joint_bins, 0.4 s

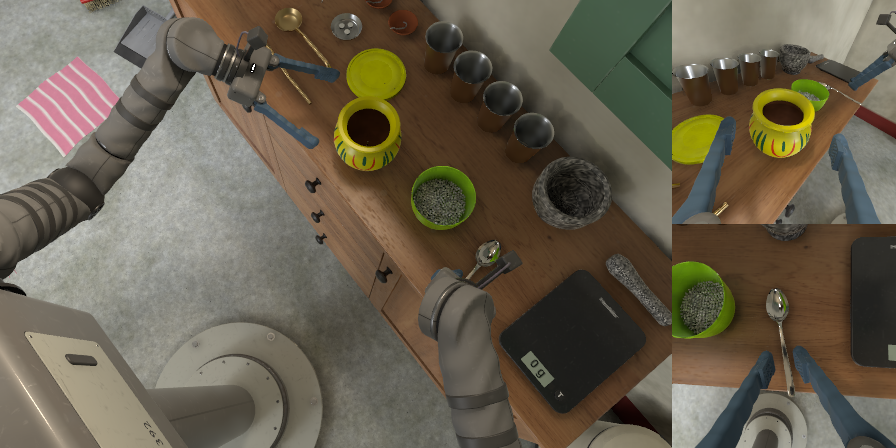R joints 56 41 -67 110 -163 101 23, 573 -171 868, 40 5 -92, 13 -99 0, 26. L joints 15 25 6 101 -130 91 -77, 591 230 929, 51 -75 -42, -83 -56 0, 124. Camera 311 -148 1772, 18 22 -96, 76 -65 -1

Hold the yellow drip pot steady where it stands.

129 128 122 124 131 120 132 54 131 124 123 123 125 124 128 255
